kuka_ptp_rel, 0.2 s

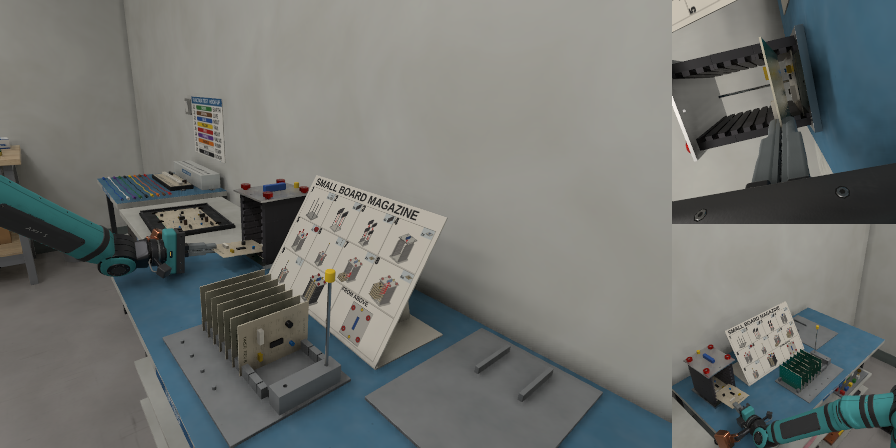R joints -13 3 129 45 -45 -123, 777 51 57, 95 -29 -9, -9 1 -100, 2. Base. Camera 268 -824 463, 72 61 -32, 66 -75 4

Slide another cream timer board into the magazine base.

PTP_REL {A1 0.01, A2 -0.03, A3 -0.03, A4 0.11, A5 0.08, A6 -0.12}
GRIP(15.5)
